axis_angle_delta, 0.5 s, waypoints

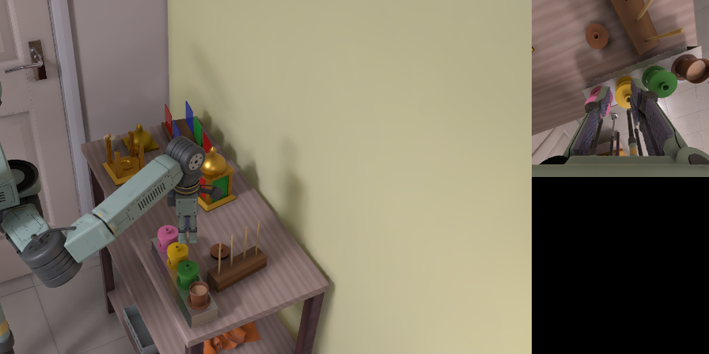R 581 -259 145, 2 -1 -100, -39 -92 0, 31. Base. Camera 117 -1295 1288, 42 64 -64, 87 -49 8

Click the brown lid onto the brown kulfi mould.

position: 9.4 1.5 -6.0; rotation: 0.05 0.08 1.00 4.7
base: 0.0 0.0 0.0
